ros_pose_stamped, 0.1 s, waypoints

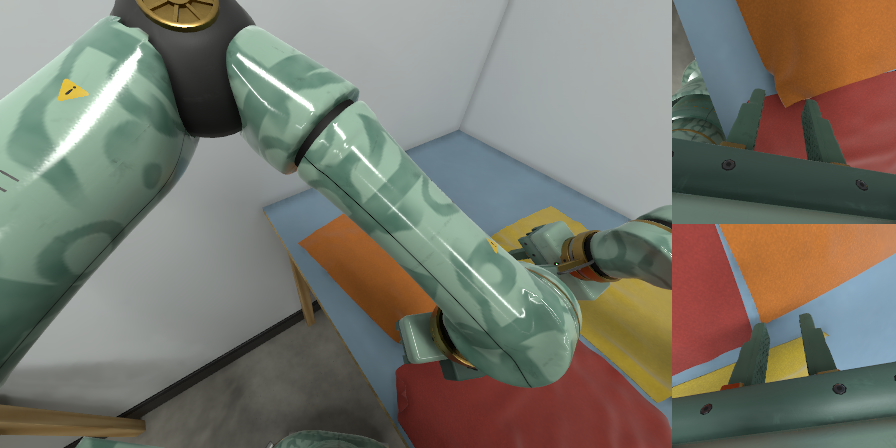R 458 -296 879, 39 22 -89, 69 57 44, 30. L 304 -112 892, 19 3 -98, 24 -97 2, 36. Base. Head 6 49. Camera 179 7 1287, 66 7 -75, 10 -100 0
right_pose: {position: {x: 0.4577, y: -0.2955, z: 0.8786}, orientation: {x: 0.422, y: 0.876, z: 0.189, w: 0.133}}
right_gripper: {position: 0.0299}
left_pose: {position: {x: 0.3041, y: -0.1124, z: 0.8917}, orientation: {x: -0.988, y: -0.119, z: -0.097, w: 0.002}}
left_gripper: {position: 0.0363}
base: {forward: 0.0000, left: 0.0000, turn_left: 0.000}
head: {pan: 0.099, tilt: 0.850}

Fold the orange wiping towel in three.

right_pose: {position: {x: 0.4579, y: -0.2966, z: 0.8847}, orientation: {x: 0.422, y: 0.880, z: 0.174, w: 0.129}}
left_pose: {position: {x: 0.3024, y: -0.1126, z: 0.8972}, orientation: {x: -0.984, y: -0.151, z: -0.096, w: 0.000}}
base: {forward: 0.0002, left: 0.0000, turn_left: 0.000}
head: {pan: 0.099, tilt: 0.835}
